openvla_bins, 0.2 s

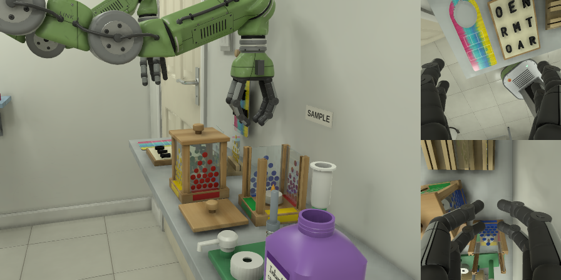R 95 -49 882, 1 97 25, 97 -7 23, 18, tips 18 -17 146, 18 17 146, -18 17 146, -18 -17 146. L -165 -186 1157, 9 97 23, -3 24 -97, 126, tips 18 74 147, 18 -74 147, -18 -74 147, -18 74 147. Camera 333, 1 -97 -25

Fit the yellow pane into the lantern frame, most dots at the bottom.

117 120 167 127 129 130 35 128 128 128 128 128 128 128 128 128 128 128 128 128 128 128 128 128 128 255 128 128 128 128 128 128 128 128 128 128 128 128
